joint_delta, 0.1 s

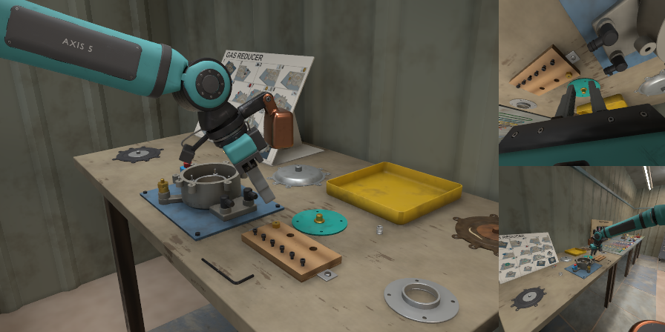R joints 20 3 109 -11 43 16, 693 -268 71, 36 -27 -90, 50 86 -6, 25. Base. Camera 194 -791 383, 62 70 -34, 74 -68 -5

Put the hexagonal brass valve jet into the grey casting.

R525508518484443576500 B500500500
